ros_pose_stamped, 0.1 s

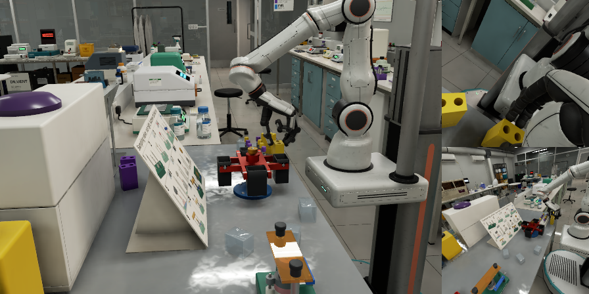R 295 -85 935, 0 0 -100, -100 4 0, 34, tips 22 39 177, 34 94 178, 9 94 178, -14 57 93, -30 55 85. Base. Camera 652 1279 1374, -10 -94 -31, -99 11 -2
pose: {position: {x: 0.2951, y: -0.0852, z: 0.9354}, orientation: {x: -0.694, y: 0.720, z: 0.002, w: 0.000}}
gripper: {position: 0.0344}
thumb: {thumb_x: 0.0215, thumb_y: 0.0385, thumb_z: 0.1772}
index: {index_x: 0.0336, index_y: 0.0941, index_z: 0.1784}
middle: {middle_x: 0.0094, middle_y: 0.0943, middle_z: 0.1784}
ring: {ring_x: -0.0144, ring_y: 0.0570, ring_z: 0.0934}
little: {little_x: -0.0301, little_y: 0.0552, little_z: 0.0848}
base: {forward: 0.0000, left: 0.0000, turn_left: 0.000}

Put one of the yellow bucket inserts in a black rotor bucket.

pose: {position: {x: 0.2944, y: -0.0850, z: 0.9331}, orientation: {x: -0.694, y: 0.720, z: 0.002, w: 0.000}}
gripper: {position: 0.0146}
thumb: {thumb_x: 0.0215, thumb_y: 0.0425, thumb_z: 0.1771}
index: {index_x: 0.0336, index_y: 0.0893, index_z: 0.1780}
middle: {middle_x: 0.0094, middle_y: 0.0895, middle_z: 0.1780}
ring: {ring_x: -0.0145, ring_y: 0.0569, ring_z: 0.0935}
little: {little_x: -0.0296, little_y: 0.0552, little_z: 0.0847}
